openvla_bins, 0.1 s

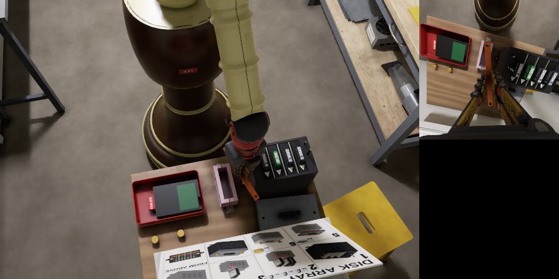R 88 86 1102, 1 43 90, 88 -43 20, 13. Base. Camera 1260, -2 -43 -90

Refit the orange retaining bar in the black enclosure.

136 116 127 128 114 99 0 128 128 128
